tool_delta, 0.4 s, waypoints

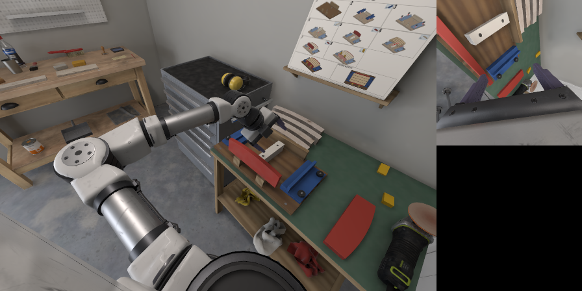R 195 416 453, 65 74 18, 65 -66 38, 98. Base. Head 22 45. Camera 663, 0 71 71, 100 0 0

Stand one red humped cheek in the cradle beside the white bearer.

R518471501558524490500 B500500500 E500500
